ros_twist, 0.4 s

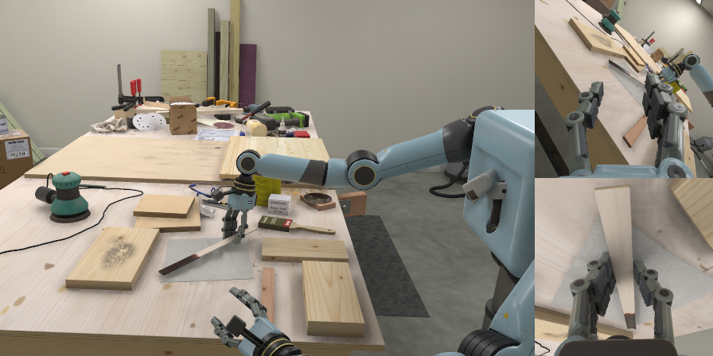R 704 -247 24, 17 18 -97, -71 71 1, 21. L 673 254 131, 58 -82 -2, -62 -45 65, 50. Camera 605 1017 660, 1 -94 -33, -100 -2 3

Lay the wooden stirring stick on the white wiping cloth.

right_twist: {linear: {x: -0.001, y: 0.001, z: -0.017}, angular: {x: 0.00, y: 0.00, z: 0.00}}
right_gripper: {position: 0.012}
left_twist: {linear: {x: 0.000, y: 0.000, z: 0.000}, angular: {x: 0.00, y: 0.00, z: 0.00}}
left_gripper: {position: 0.050}
